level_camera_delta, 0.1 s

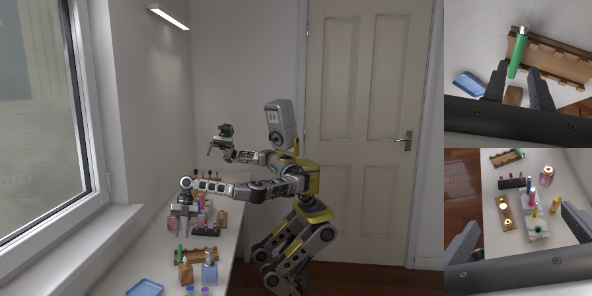R -28 380 1592, -24 57 -79, -97 -14 19, 110. L -181 590 1104, -11 92 -37, 98 17 12, 28. Base. Camera 678, -1 21 98, 100 3 0

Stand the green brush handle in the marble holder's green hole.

R500500500 L499500500499500501500 B500500500
